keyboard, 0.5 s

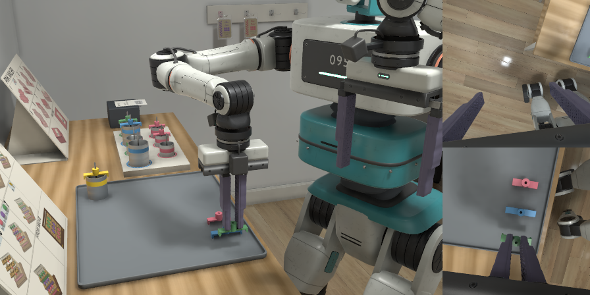R 21 486 874, 0 100 0, 96 0 28, 15. L 243 295 682, 0 100 0, -65 0 76, 128. Base. Camera 1351, 0 35 94, 100 1 0

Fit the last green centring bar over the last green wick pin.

R> a48 r39 w86 x7
